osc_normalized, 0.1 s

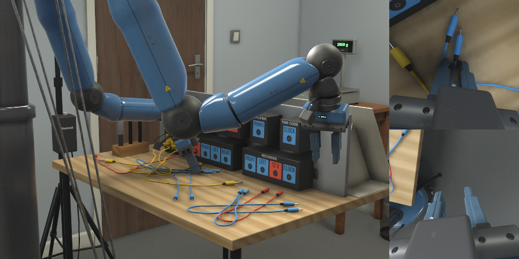R 464 -458 212, 23 12 -97, 48 -88 0, 34. L 574 212 17, 34 -24 -91, -57 -82 0, 18. Base. Camera -463 -1266 500, 56 81 -19, 82 -57 0

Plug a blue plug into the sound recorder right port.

[0.000, 0.000, 0.000, 0.000, 0.000, 0.000, 0.28, 0.027, -0.018, 0.000, 0.000, 0.000, 0.000, 0.61, 0.000, 0.000, 0.000]
